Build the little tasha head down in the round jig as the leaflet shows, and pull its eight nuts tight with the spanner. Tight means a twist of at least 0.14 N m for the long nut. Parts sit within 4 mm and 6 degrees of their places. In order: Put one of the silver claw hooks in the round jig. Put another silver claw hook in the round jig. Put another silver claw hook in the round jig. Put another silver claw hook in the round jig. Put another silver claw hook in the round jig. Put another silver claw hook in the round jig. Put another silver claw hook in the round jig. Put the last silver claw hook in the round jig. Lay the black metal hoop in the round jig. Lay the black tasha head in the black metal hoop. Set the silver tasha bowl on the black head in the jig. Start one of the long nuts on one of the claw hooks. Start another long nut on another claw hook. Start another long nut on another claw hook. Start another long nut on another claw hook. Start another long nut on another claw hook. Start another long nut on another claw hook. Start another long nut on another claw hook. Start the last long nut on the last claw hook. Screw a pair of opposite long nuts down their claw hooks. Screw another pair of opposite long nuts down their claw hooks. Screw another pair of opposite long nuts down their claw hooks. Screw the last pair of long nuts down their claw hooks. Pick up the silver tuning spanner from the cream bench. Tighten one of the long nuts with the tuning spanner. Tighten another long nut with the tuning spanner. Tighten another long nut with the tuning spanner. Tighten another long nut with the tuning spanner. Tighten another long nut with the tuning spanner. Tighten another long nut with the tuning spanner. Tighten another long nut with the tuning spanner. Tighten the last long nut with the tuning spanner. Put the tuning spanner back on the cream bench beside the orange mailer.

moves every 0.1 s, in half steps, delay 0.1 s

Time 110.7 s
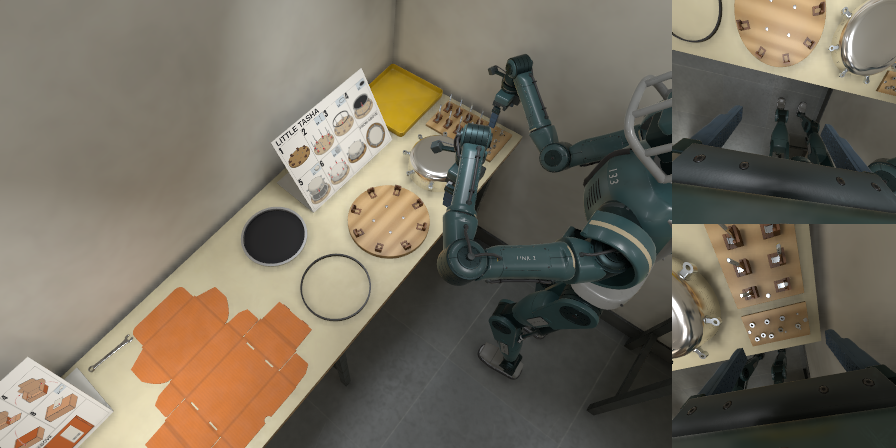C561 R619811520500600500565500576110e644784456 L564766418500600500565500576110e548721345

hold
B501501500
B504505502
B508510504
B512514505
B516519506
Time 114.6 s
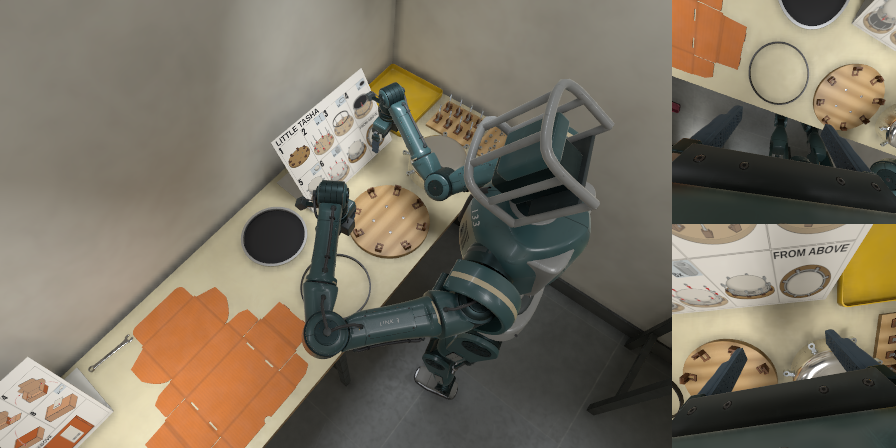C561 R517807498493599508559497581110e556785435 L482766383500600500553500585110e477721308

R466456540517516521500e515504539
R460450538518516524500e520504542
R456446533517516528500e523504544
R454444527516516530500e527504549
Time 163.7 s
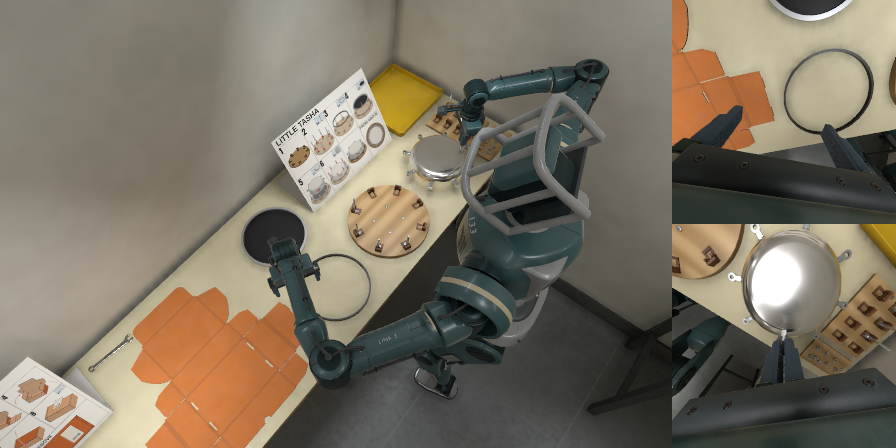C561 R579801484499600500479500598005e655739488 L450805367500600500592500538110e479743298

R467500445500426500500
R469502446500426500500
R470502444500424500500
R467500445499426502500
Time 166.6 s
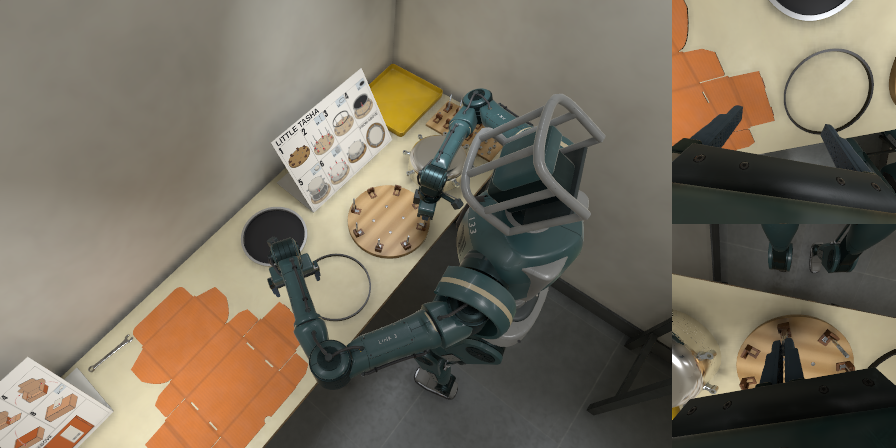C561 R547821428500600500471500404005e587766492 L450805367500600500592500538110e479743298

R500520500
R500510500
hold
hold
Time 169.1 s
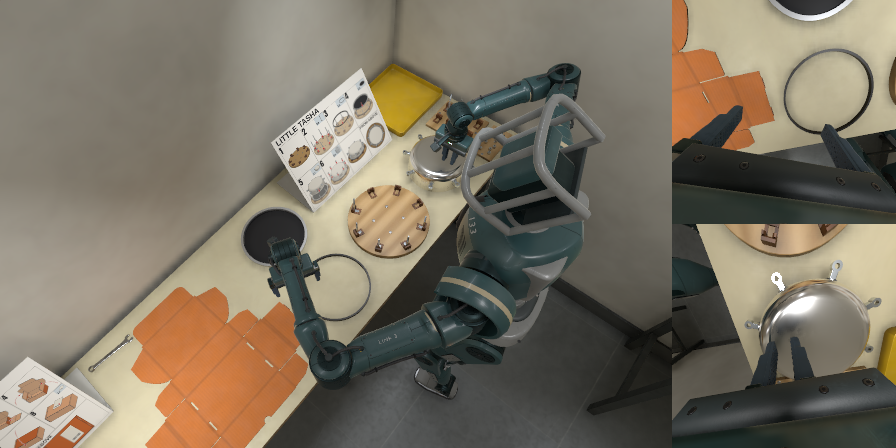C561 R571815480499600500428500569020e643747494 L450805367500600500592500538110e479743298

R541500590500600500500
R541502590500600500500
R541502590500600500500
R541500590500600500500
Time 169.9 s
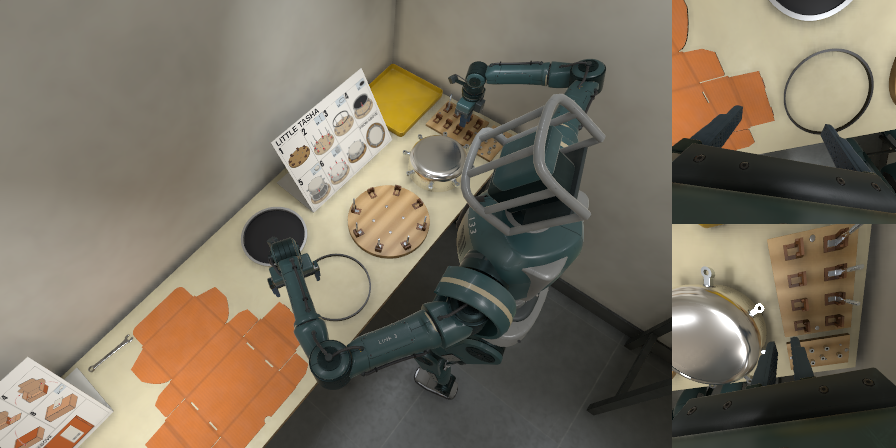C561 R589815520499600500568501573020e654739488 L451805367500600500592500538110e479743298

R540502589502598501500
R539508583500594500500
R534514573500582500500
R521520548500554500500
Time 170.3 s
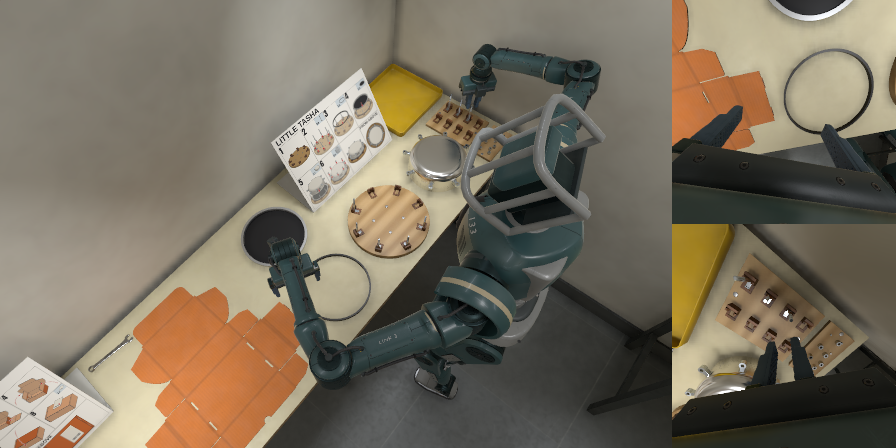C561 R598816539499600500600501509020e652741489 L451805367500600500592500538110e479743298

R509524523502526501500
R502518508503508499500
hold
R500500500500500500500
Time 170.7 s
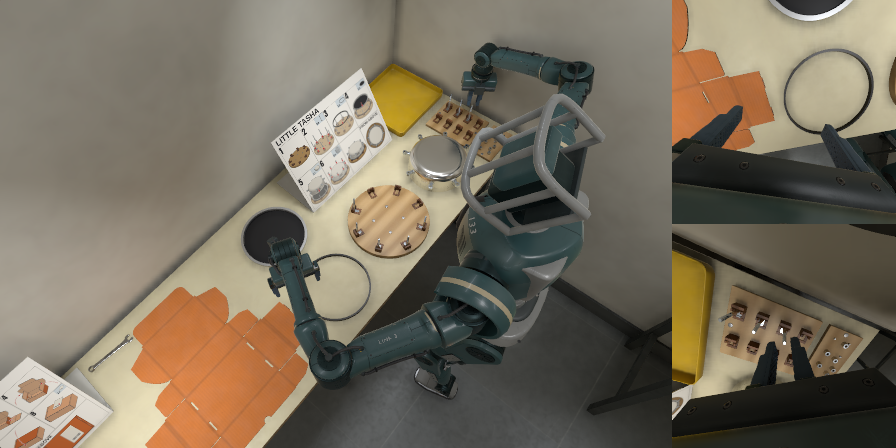C561 R600820544499600500599501489020e650743491 L451805367500600500592500538110e479743298

hold
hold
R500514500
R501530498501498498500
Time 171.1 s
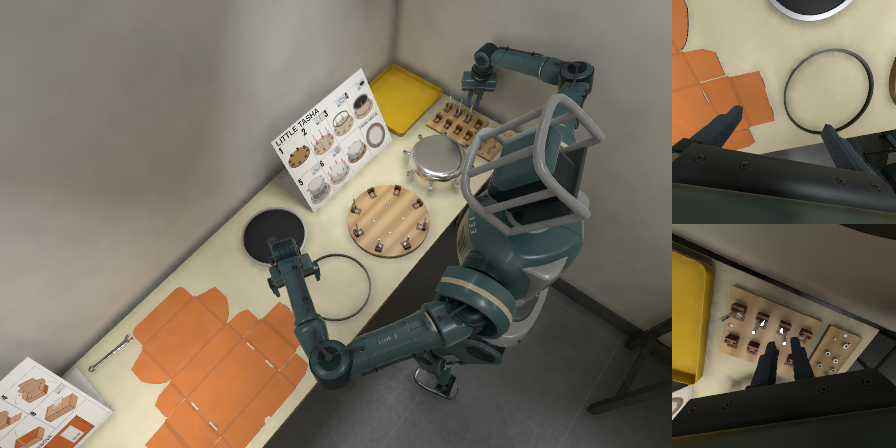C561 R600820545499600500599501489020e650743491 L450805367500600500592500538110e479743298

R501534498
R501526498
R500514500
R500504500500500500480
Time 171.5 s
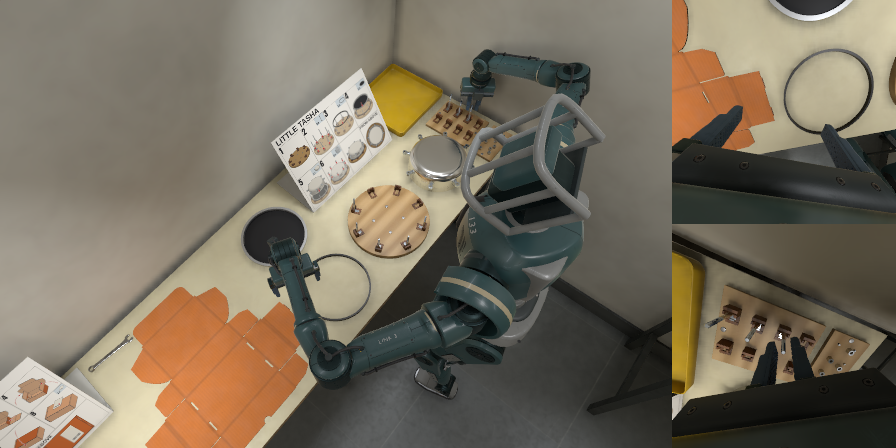C561 R600827544500600501600501490020e648745492 L450805367500600500592500538110e479743298

hold
R500500500
hold
hold
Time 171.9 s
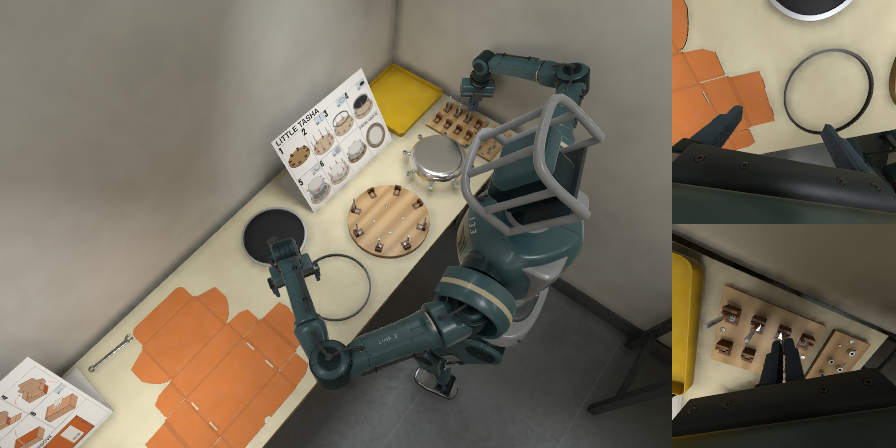C561 R600827544500600501600501490005e648745492 L450805367500600500592500538110e479743298

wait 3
R500480500
R500456500
R500434500
R497418498
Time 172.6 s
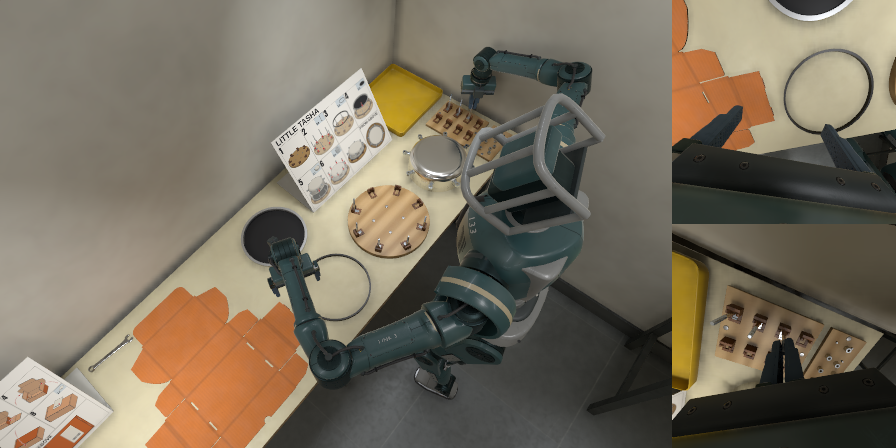C561 R600822544499600501600501490005e649744491 L450805368500600500592500538110e479743298

R486406488500496500500
R472406477500490500500
R444442454498480499500
R418482432498470499500
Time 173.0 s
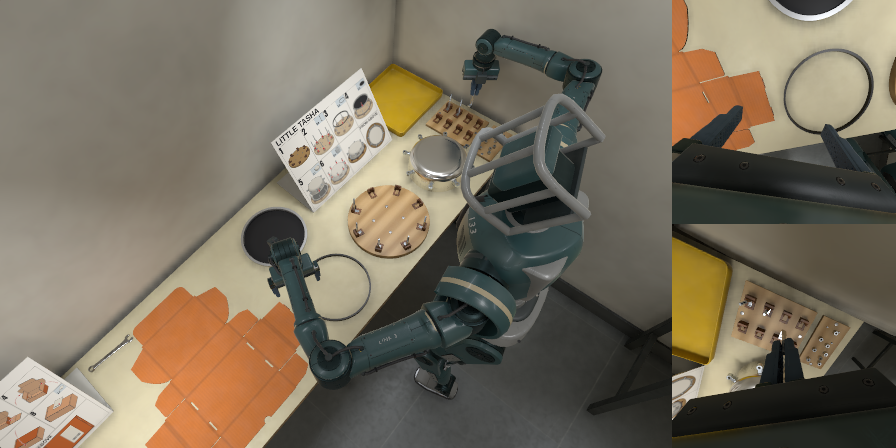C561 R597803542499600501600501494005e652740490 L451805367500600500592500538110e479743298

R406502421498466499500
R404504420500466500500
R406504421500466500500
R408502422498466499500
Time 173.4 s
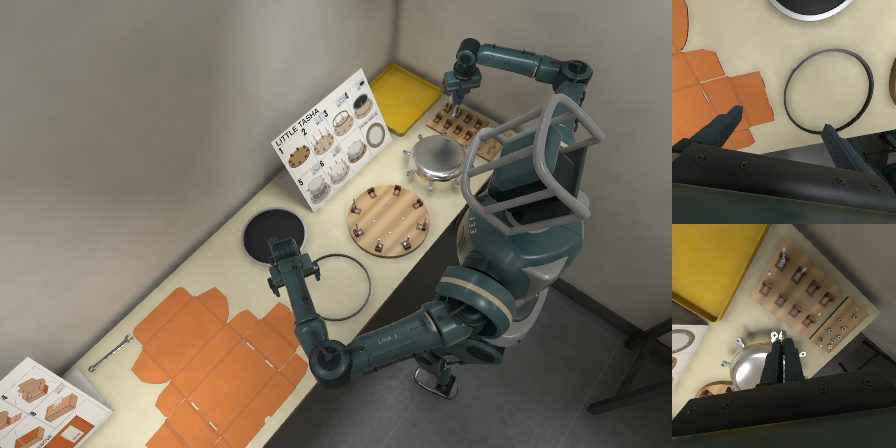C561 R577801525500600501598500518005e646744493 L450805367500600499592500538110e479743298

R405502423497468501500e432528522
R403502422499468502500
R404502420500466500500
R408502422500466500500
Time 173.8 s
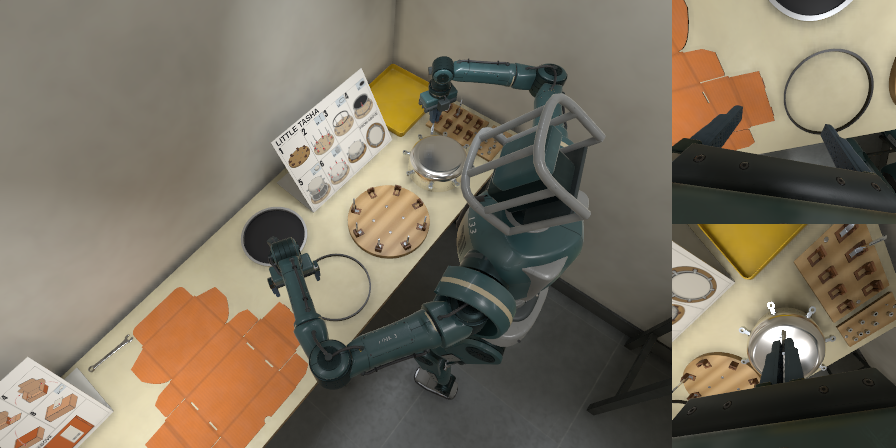C561 R556801507500600500591500542005e631751497 L450805368500600499592500538110e479743298

R408502422500466500500
R406502421500466500500e399518500
R403502422499466502500
R405500423499468502500
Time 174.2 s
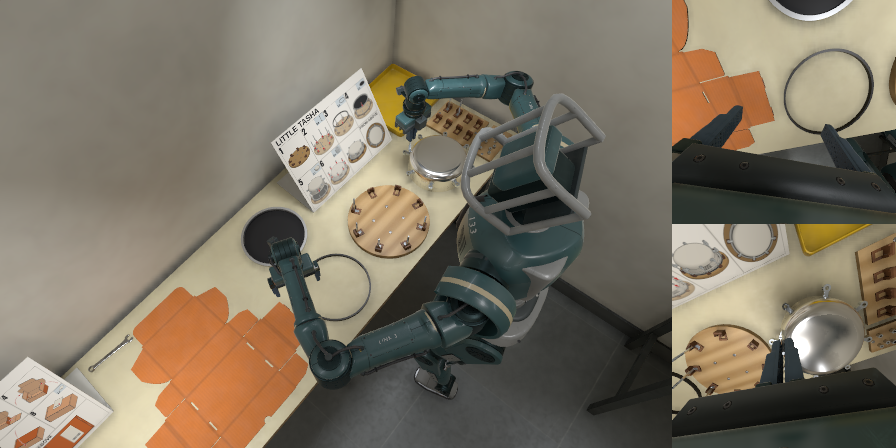C561 R536801489500600501576499565005e610757499 L451805367500600499592500538110e479743298

R406502421500468500500
R408504425500468500500
R418516432499470502500
R435530445499476502500
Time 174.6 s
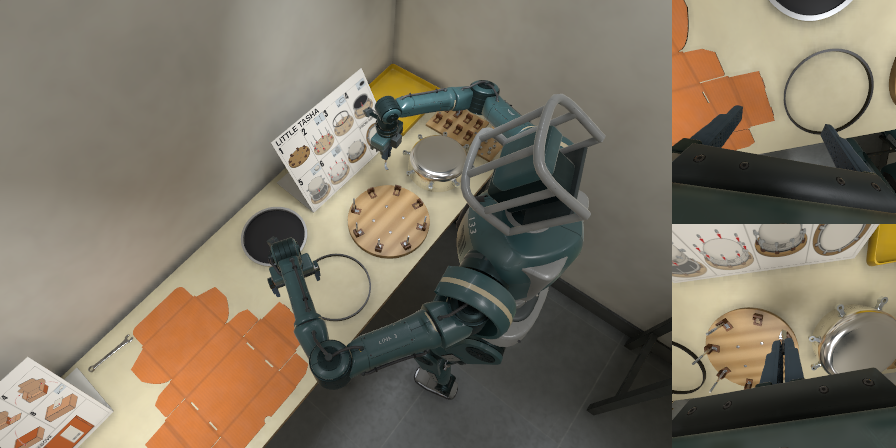C561 R515802472501600500558499582005e586760493 L450805367500600499592500538110e479743298

R460550466499486502500
R483564486500494500500
R497558498
R500542500
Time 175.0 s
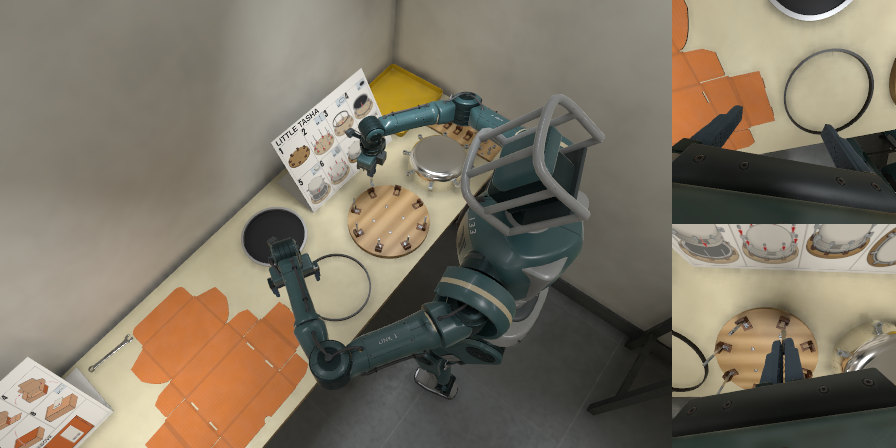C561 R505812464501600500547500588005e576765487 L450805367500600500592500538110e479743298

R500520500
R500506500
hold
hold
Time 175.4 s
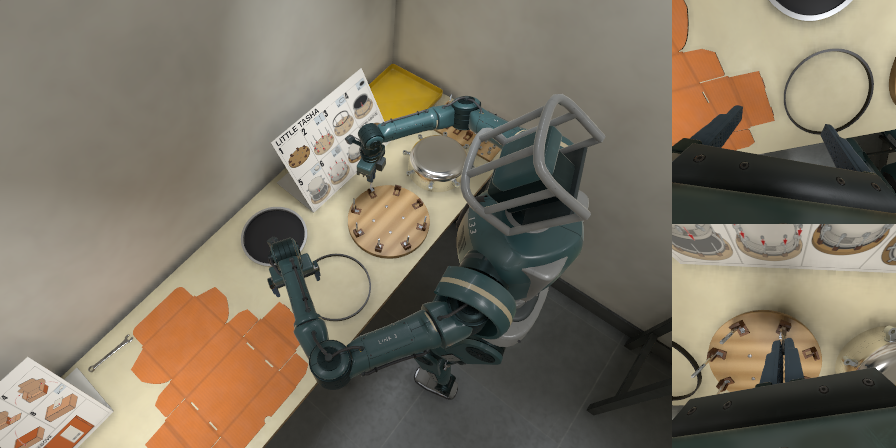C561 R505818464500600500547500588005e577767486 L450805367500600500592500538110e479743298

R502514501501500503500e505500503
R503530502501502503500
R502536504499502502500
R501532503
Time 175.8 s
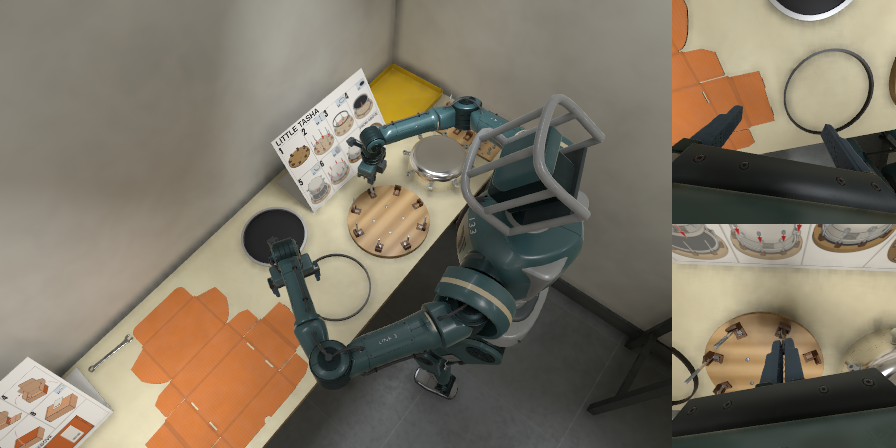C561 R505822464499600500548500588005e578768487 L451805367500600500592500538110e479743298

R500518500
hold
hold
hold
R502502501500500500515
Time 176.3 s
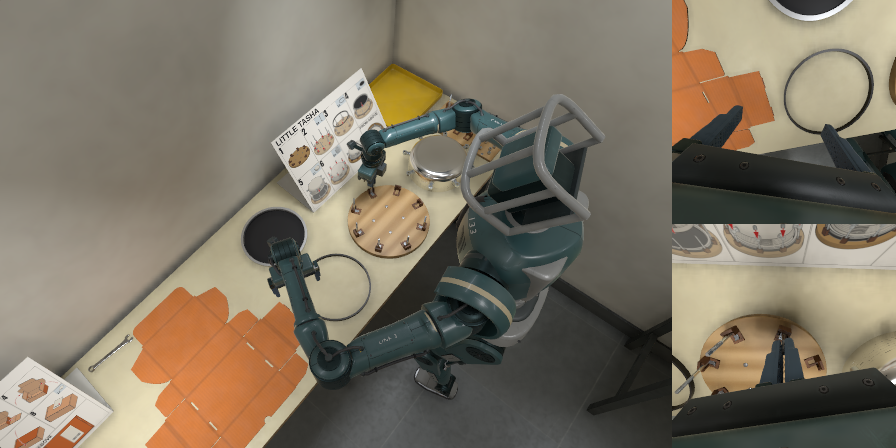C561 R505825464499600500548501588005e578770486 L450805367500600500592500538110e479743298

hold
hold
hold
R498498499
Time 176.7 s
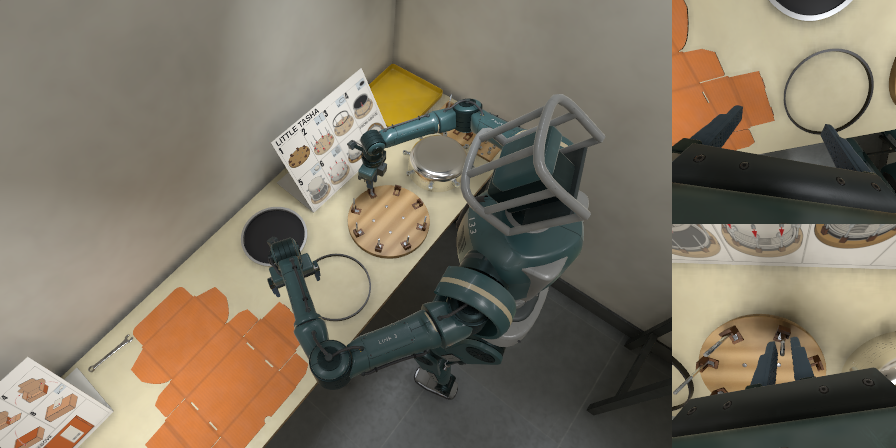C561 R506826464499600500548501588020e579770486 L450805367500600500592500538110e479743298

hold
hold
hold
R500478500
R503456502
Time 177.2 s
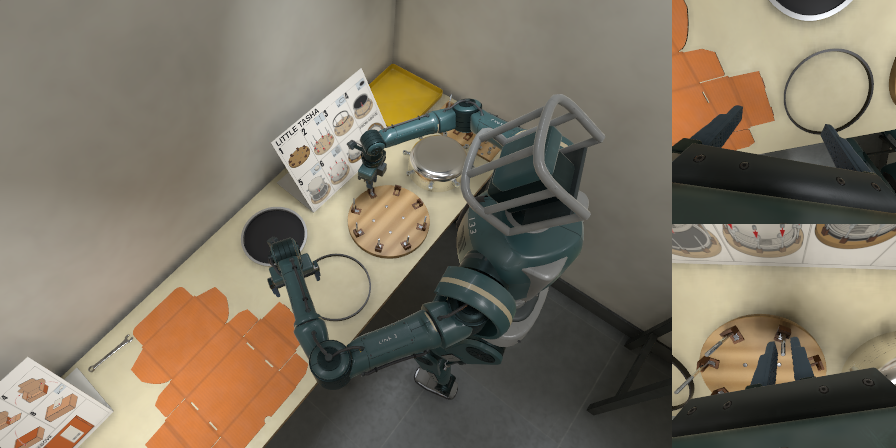C561 R505825464499600500548501588020e579770486 L450805367500600500592500538110e479743298

R520448520500506500500
R538454540500512500500
R560472561500518500500
R576492577501524498500
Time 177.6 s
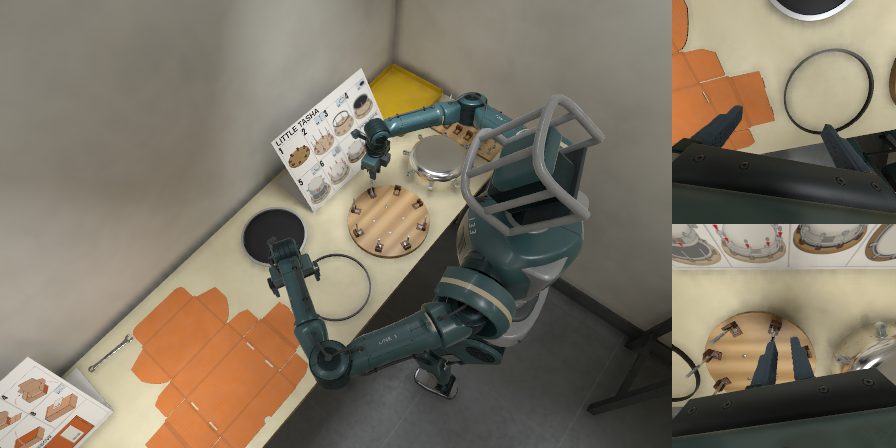C561 R510815468498600500552501586020e583766490 L450805367500600500592500538110e479743298

R585502582499526497500e593484530
R585502582498526499500e594480524
R585502582500526500500e590480516
R584500584500524500500e589476511
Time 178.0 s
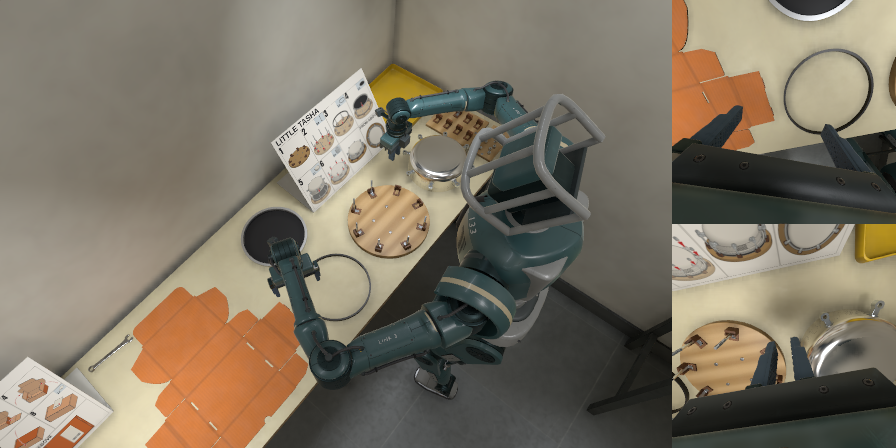C561 R527814486499600500567501574020e603763497 L450805368500600500592500538110e479743298

R582500583500524500500
R584502584501526498500
R584502584501526498500
R584500584500526500500
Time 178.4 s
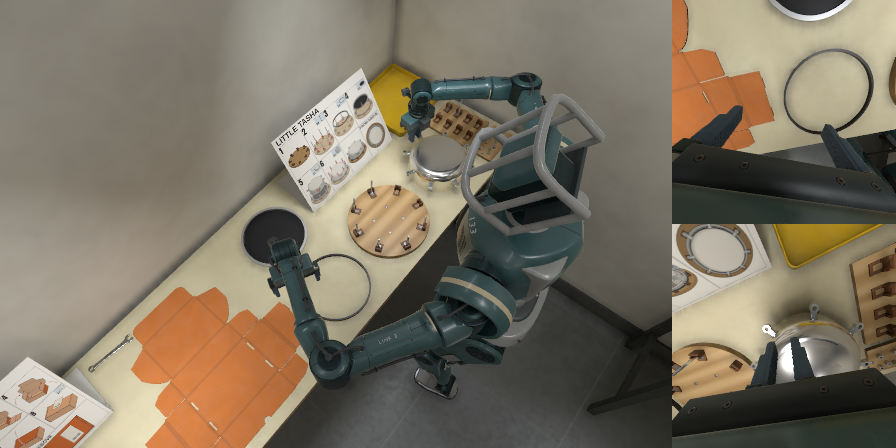C561 R546815505499600500580501560020e622757498 L450805367500600500592500538110e479743298

R583500581500526500500
R582500583500526500500
R584500584500526500500
R582500583500524500500
